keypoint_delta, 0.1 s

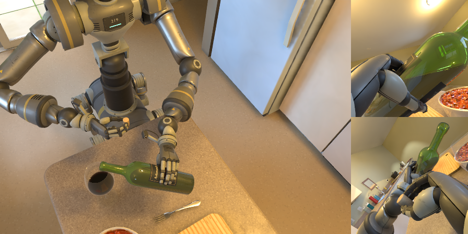R -151 849 586, 93 0 37, 37 0 -93, 16, tips 11 26 104, 20 54 105, 5 54 105, -8 36 47, -18 35 43. L -21 883 392, -20 50 -84, -26 80 53, 66, tips 13 2 105, 16 -78 107, 2 -75 106, -11 -76 103, -24 -75 92. Camera 1080, 3 81 59, 100 -3 0

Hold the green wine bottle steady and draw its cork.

R500500501505499485494499514t502514495i499493498m500493497r500499500l501499501 L498495501511490492498514509t500449493i501519501m501519496r501509500l499502501
